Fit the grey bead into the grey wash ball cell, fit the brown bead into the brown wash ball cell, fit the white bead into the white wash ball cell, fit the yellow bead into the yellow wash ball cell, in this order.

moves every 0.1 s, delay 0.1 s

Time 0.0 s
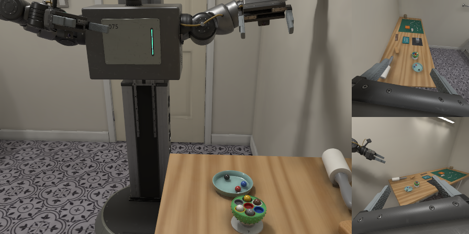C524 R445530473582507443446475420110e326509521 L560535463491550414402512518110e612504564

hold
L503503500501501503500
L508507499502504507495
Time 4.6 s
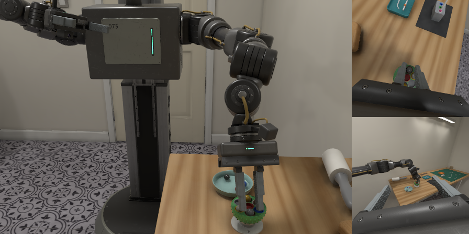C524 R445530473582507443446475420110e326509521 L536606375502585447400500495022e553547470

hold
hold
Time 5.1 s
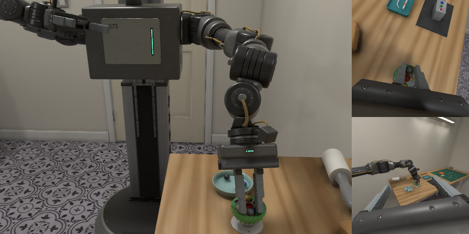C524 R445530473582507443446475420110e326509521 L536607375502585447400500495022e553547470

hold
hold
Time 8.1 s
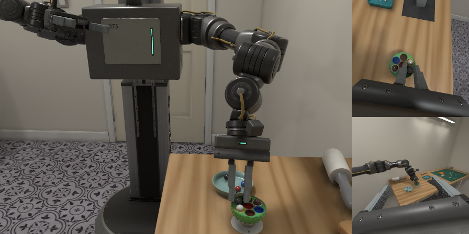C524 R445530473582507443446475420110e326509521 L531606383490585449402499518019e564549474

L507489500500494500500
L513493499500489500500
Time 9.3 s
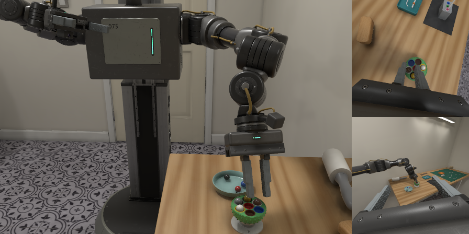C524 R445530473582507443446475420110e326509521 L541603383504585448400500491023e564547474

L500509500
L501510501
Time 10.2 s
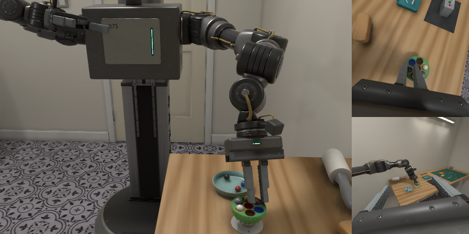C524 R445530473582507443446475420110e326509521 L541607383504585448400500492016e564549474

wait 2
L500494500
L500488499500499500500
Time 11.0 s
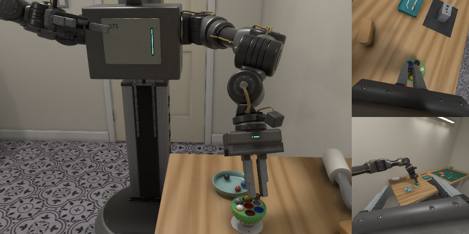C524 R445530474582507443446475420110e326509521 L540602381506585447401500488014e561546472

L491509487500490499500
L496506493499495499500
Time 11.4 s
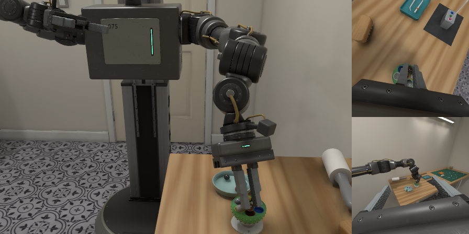C524 R445530473582507443446475420110e326509521 L536604375513585448403500475014e548545468

hold
hold
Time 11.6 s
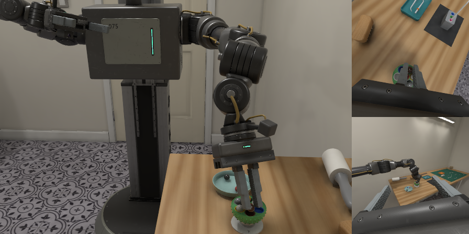C524 R445530474582507443446475420110e326509521 L537604375513584448403500474014e548546468

hold
hold
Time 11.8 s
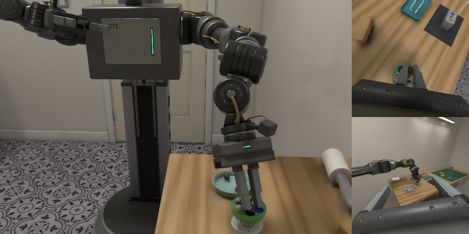C524 R445530473582507443446475420110e326509521 L536604375513584448403500474014e548546468

L500503500
L500506500
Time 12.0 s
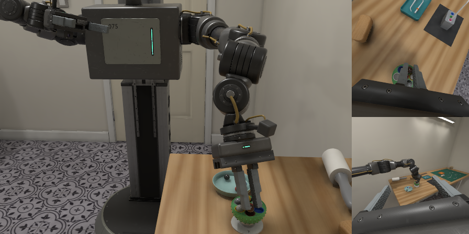C524 R445530473582507443446475420110e326509521 L536604375513584448403500474014e548546468

L500507500
L500504500500500499514
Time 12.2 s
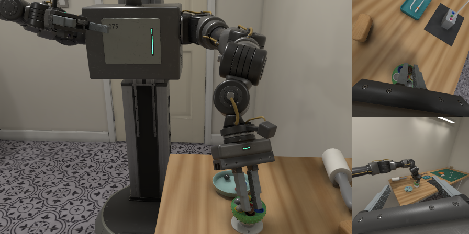C524 R445530473582507443446475420110e326509521 L536606375513585448403499475014e547546468

L500502500500500499505
L500500500500500500500
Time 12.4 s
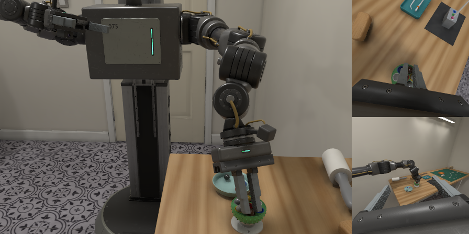C524 R445530473582507443446475420110e326509521 L536607375514584448403500474017e547547468

hold
hold
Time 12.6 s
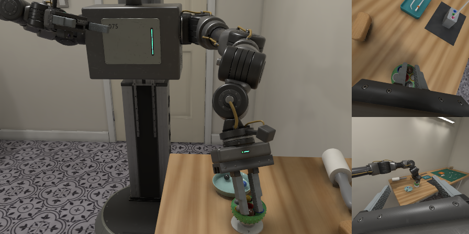C524 R445530473582507443446475420110e326509521 L536607375514584448403500474019e547547468

hold
L500495500
L499490501500499500504
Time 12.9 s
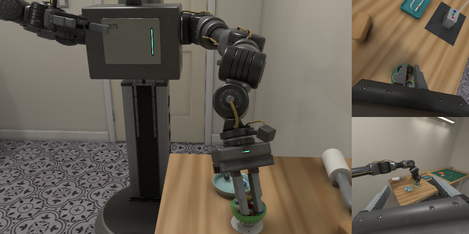C524 R445530473582507443446475420110e326509521 L536607375514584448403500474019e547547468

L497487502498496500500
L495489504497492499500
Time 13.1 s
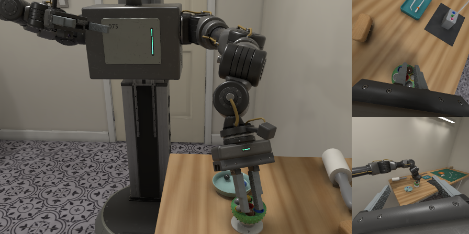C524 R445530473582507443446475420110e326509521 L536605375514584448403500474020e547546468

L493495507496487498500
L490501508495484498500
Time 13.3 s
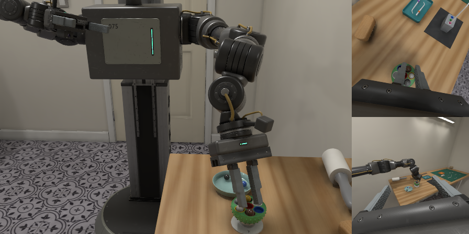C524 R445530473582507443446475420110e326509521 L536603375516584447404500471023e547545468

L492504506496488498500
L496503503498493499500
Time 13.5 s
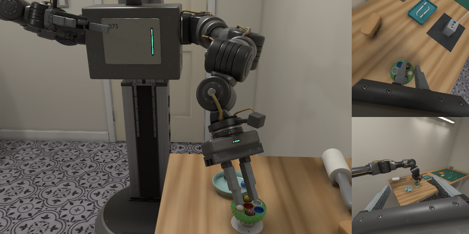C524 R445530473582507443446475420110e326509521 L533603378524581447409500458023e546546468

hold
L500500501
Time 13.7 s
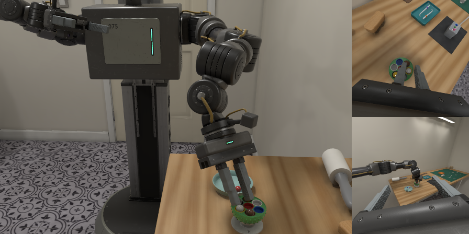C524 R445530473582507443446475420110e326509521 L532603378528580447412500453023e544547468

hold
hold
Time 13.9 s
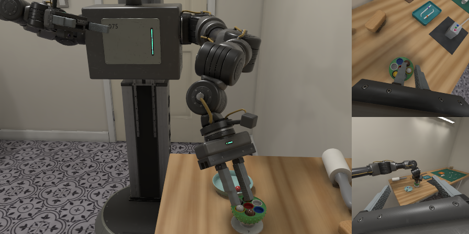C524 R445530473582507443446475420110e326509521 L532603378529580447412500452023e544547468

L500505500
L500509500
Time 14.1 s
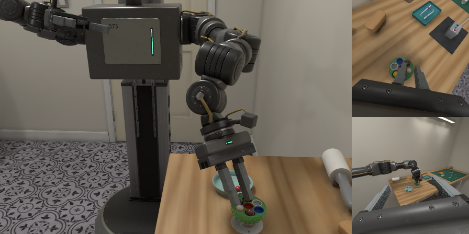C524 R445530473582507443446475420110e326509521 L532603378528580447412500452023e544547468

L500509500
L500506500
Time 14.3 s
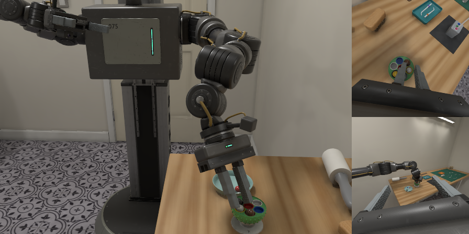C524 R445530473582507443446475420110e326509521 L532606378528580447412500452023e544548468

hold
hold
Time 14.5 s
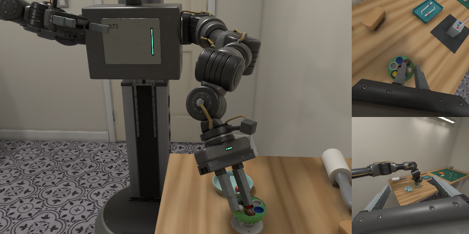C524 R445530473582507443446475420110e326509521 L532607378529580447412500452023e544549468

hold
L500500500500500500478
hold
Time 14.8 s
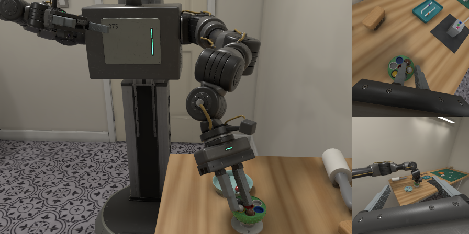C524 R445530473582507443446475420110e326509521 L532607378529580447412500452023e544549468

hold
hold
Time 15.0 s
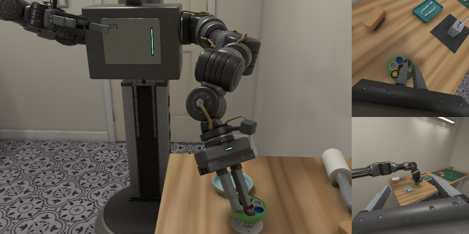C524 R445530473582507443446475420110e326509521 L532607378529580447412500452015e544549468

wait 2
L500494501
L501488501
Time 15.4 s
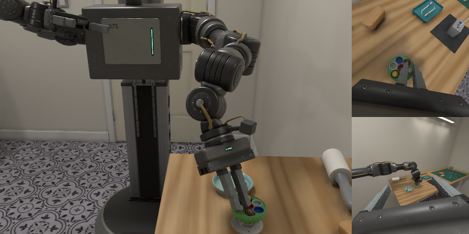C524 R445530473582507443446475420110e326509521 L532607378529580447412500452014e544549468

L507485503501498501500
L513488506503496501500
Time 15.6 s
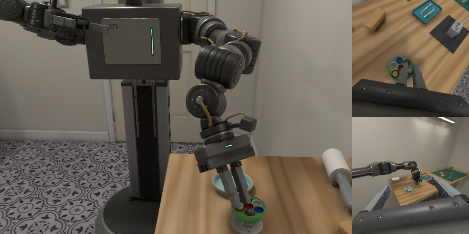C524 R445530473582507443446475420110e326509521 L532604378528580447412500452014e544548468

L520497509505494503500
L523507511506493503500
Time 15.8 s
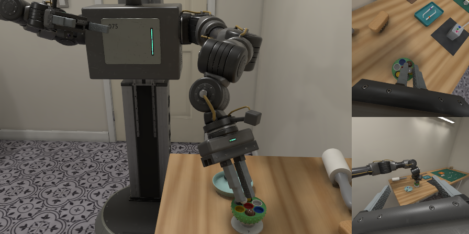C524 R445530473582507443446475420110e326509521 L535602380529581449413500450014e545546468

L519509509504494502500
L510506505502497501500
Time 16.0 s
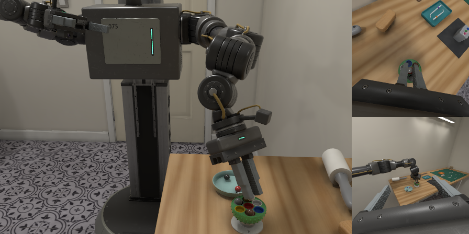C524 R445530473582507443446475420110e326509521 L540603382530584454416500446014e546545468

hold
hold
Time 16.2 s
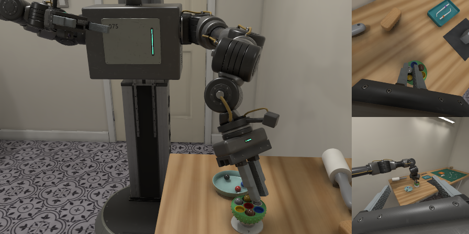C524 R445530473582507443446475420110e326509521 L542604383530585456417500444014e546546468

L500500500
hold
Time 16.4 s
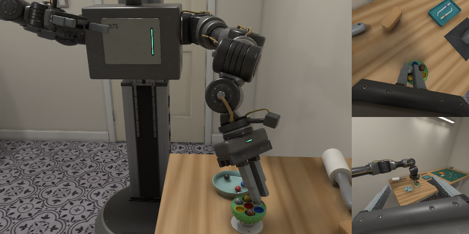C524 R445530473582507443446475420110e326509521 L542604383530585456417500444014e546546468

hold
hold
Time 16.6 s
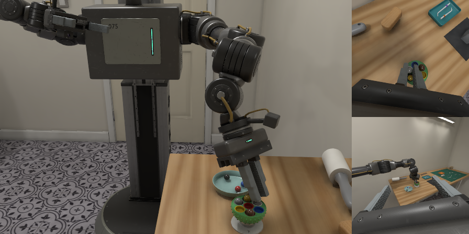C524 R445530473582507443446475420110e326509521 L542605383530585456417500444014e546546468

L500502500
L500505500
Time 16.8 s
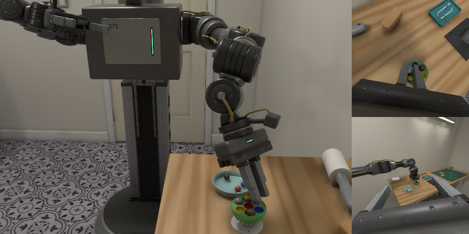C524 R445530473582507443446475420110e326509521 L542605383530585456417500444014e546546468

L500506500
L500504500500499501514
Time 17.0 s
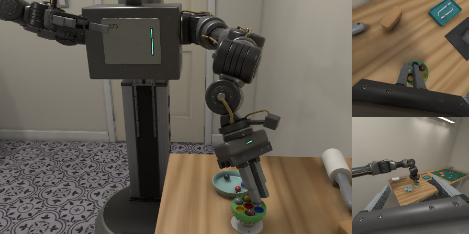C524 R445530473582507443446475420110e326509521 L542606383530585456417500444014e546547468

L500502500500499501505
L499500500500500500500
